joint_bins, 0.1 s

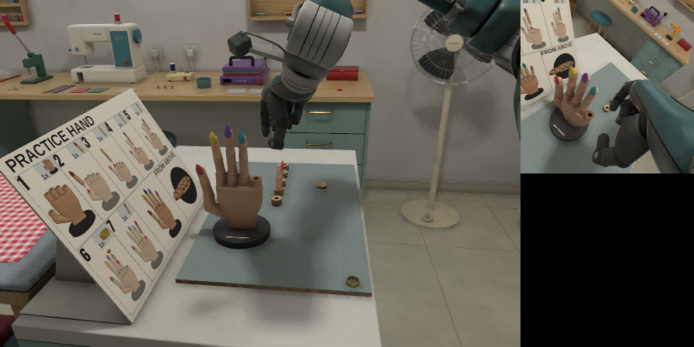R joints 121 12 -116 104 91 -98 157, 511 -16 1036, 18 3 -98, 33 -94 3, 23, tips 16 21 107, 17 74 108, 7 43 74, -10 41 66, -21 39 59. Torso joints 673. Base. Camera 417 657 1290, 15 -90 -42, -99 -15 -3

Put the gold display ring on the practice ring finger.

124 128 129 148 110 136 133 61 128 128 128 128 128 128 128 128 128 128 128 128 128 128 128 128 128 128 128
